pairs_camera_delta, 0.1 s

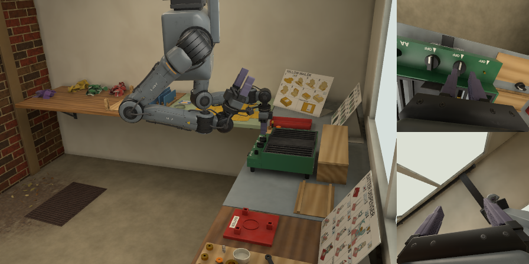R 184 -213 1385, 41 -84 -37, -10 -44 89, 94. L 366 -5 2056, 4 92 38, 30 -38 88, 28. Base. Camera 932, -5 -92 -38

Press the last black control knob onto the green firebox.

R: position x=+0 y=+0 z=+0 | L: position x=+22 y=-29 z=+25 rotation rx=+0.6 ry=-10.2 rz=-3.0 grip=+3 | base forward=+0 left=+0 turn_left=+0.0
